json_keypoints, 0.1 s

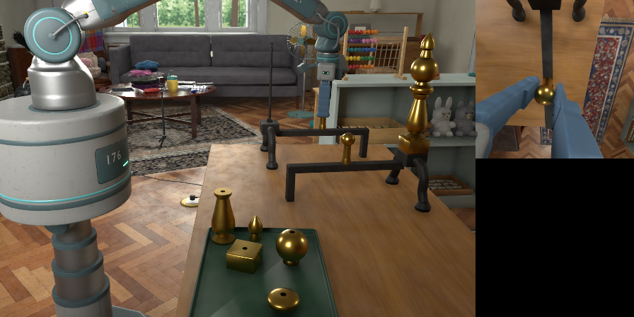R 645 375 139, -1 0 -100, -6 100 0, 28. Base. Camera 765 -894 439, -27 90 -34, 96 29 0
{"arm": {"points": [646.2, 375.0, 259.0, 646.7, 351.1, 139.0, 643.6, 399.0, 139.1]}, "base": [0.0, 0.0, 0.000]}

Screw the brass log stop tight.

{"arm": {"points": [652.5, 373.5, 259.3, 648.6, 364.2, 139.3, 656.4, 382.6, 139.3]}}
